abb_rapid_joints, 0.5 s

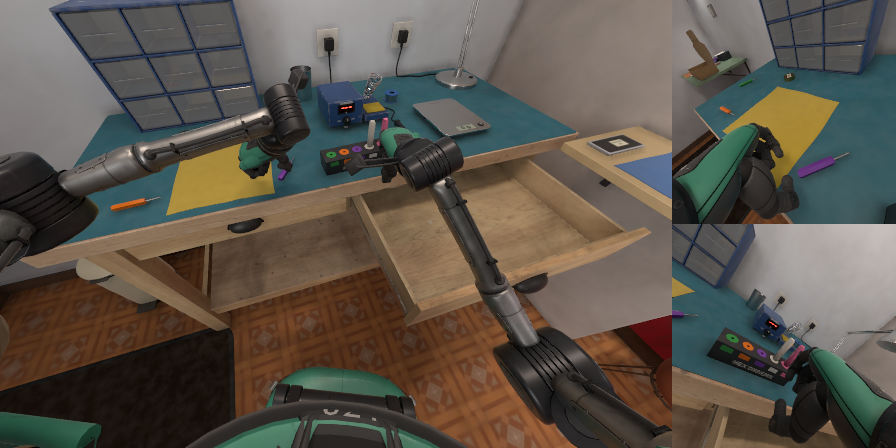R joints 33 14 -30 116 -2 -74 29, 579 -61 945, 42 5 -91, 90 12 42, 16, tips 18 25 107, 17 68 108, 6 43 74, -10 40 66, -21 39 59. L joints 82 40 -77 105 40 -112 140, 560 198 935, 35 -6 -94, -17 -99 0, 16, tips 17 -25 107, 17 -68 108, 6 -44 74, -10 -41 66, -21 -39 60. Torso joints 230. Base. Head 5 44. Camera 141 7 1274, 61 6 -79, 9 -100 -1
T_ROB_R: MoveAbsJ [33.1,13.9,-30.3,115.6,-2.4,-74.0,28.9], vmax, fine, tool0;
T_ROB_R: g_MoveTo 15.8;
T_ROB_R: Set_thumb [17.5,25.0,106.6];
T_ROB_R: Set_index [17.3,68.5,107.6];
T_ROB_R: Set_middle [6.5,43.3,74.2];
T_ROB_R: Set_ring [-9.6,40.0,65.8];
T_ROB_R: Set_little [-20.9,39.4,59.1];
T_ROB_L: MoveAbsJ [82.4,40.0,-77.3,104.5,39.8,-112.3,140.3], vmax, fine, tool0;
T_ROB_L: g_MoveTo 15.9;
T_ROB_L: Set_thumb [17.3,-25.0,106.6];
T_ROB_L: Set_index [17.3,-68.0,108.2];
T_ROB_L: Set_middle [6.3,-43.8,73.8];
T_ROB_L: Set_ring [-9.7,-40.7,66.0];
T_ROB_L: Set_little [-21.0,-39.0,59.7];
Set_torso [230.1];
Set_base [0.0,0.0,0.0];
Set_head [5.0,44.0];

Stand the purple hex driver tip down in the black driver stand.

T_ROB_R: MoveAbsJ [33.1,13.9,-30.3,115.6,-2.4,-74.1,28.8], vmax, fine, tool0;
T_ROB_R: g_MoveTo 15.7;
T_ROB_R: Set_index [17.3,68.0,107.5];
T_ROB_R: Set_middle [6.5,43.3,74.3];
T_ROB_R: Set_ring [-9.7,40.5,65.7];
T_ROB_R: Set_little [-20.6,39.4,59.1];
T_ROB_L: MoveAbsJ [80.6,38.1,-79.4,99.7,37.1,-106.8,139.0], vmax, fine, tool0;
T_ROB_L: g_MoveTo 15.8;
T_ROB_L: Set_middle [6.3,-43.1,73.3];
T_ROB_L: Set_ring [-9.7,-40.8,65.3];
T_ROB_L: Set_little [-20.7,-39.1,59.8];
